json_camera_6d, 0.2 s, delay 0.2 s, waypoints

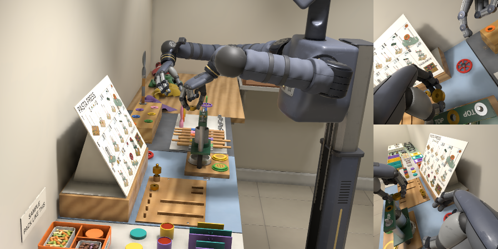R -51 -138 1903, 44 87 -21, -69 18 -70, 62, tips 14 8 124, 24 85 125, 6 85 125, -10 40 66, -22 39 60. L 23 -68 1760, -6 95 31, 99 2 13, 22, tips 16 -29 124, 24 -65 125, 6 -65 125, -10 -42 56, -22 -42 51. Base. Camera 1521, 6 -95 -31
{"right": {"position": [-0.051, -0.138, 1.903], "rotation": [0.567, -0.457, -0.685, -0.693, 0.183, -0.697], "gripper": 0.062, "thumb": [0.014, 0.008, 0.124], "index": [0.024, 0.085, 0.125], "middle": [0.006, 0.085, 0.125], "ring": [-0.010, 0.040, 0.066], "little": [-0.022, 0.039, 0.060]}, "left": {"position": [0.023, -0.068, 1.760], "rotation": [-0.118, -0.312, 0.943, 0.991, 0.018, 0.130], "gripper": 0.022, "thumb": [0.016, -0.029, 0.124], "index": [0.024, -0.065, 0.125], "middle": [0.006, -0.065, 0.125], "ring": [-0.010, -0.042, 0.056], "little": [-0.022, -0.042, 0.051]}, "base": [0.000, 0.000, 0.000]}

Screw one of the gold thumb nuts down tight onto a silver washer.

{"right": {"position": [-0.051, -0.138, 1.903], "rotation": [0.569, -0.451, -0.688, -0.695, 0.183, -0.696], "gripper": 0.062, "thumb": [0.015, 0.007, 0.124], "index": [0.024, 0.085, 0.125], "middle": [0.006, 0.085, 0.125], "ring": [-0.010, 0.040, 0.066], "little": [-0.021, 0.040, 0.059]}, "left": {"position": [0.064, -0.095, 1.815], "rotation": [-0.197, -0.312, 0.929, 0.979, -0.007, 0.205], "gripper": 0.007, "thumb": [0.017, -0.048, 0.117], "index": [0.022, -0.056, 0.122], "middle": [0.006, -0.056, 0.121], "ring": [-0.010, -0.041, 0.057], "little": [-0.021, -0.040, 0.052]}, "base": [0.000, 0.000, 0.001]}
